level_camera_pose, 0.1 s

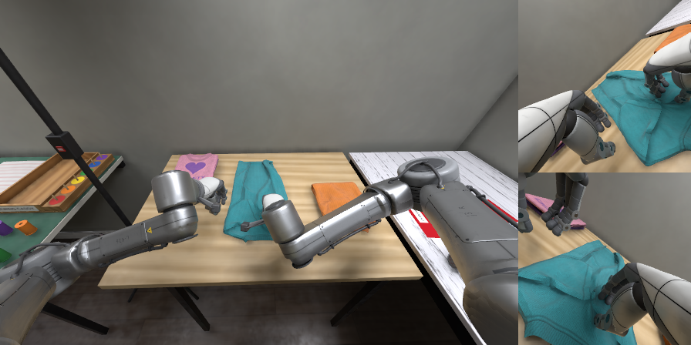R 32 538 390, 0 99 15, -3 -15 99, 25, tips 15 30 134, 25 72 136, 7 71 135, -12 72 131. L -133 479 395, 2 100 9, -24 9 -97, 26, tips 15 -29 134, 25 -71 136, 7 -71 135, -11 -72 132. Base. Camera 561, 0 65 76, 100 0 0
R508634347500599515497485599025t500500500i500500500m500500500r500500500 L467620349502600509476509403026t500500500i500500500m500500500r500500500 B500500500

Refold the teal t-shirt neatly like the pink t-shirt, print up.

R508635348500599515497485599025 Lt499500500
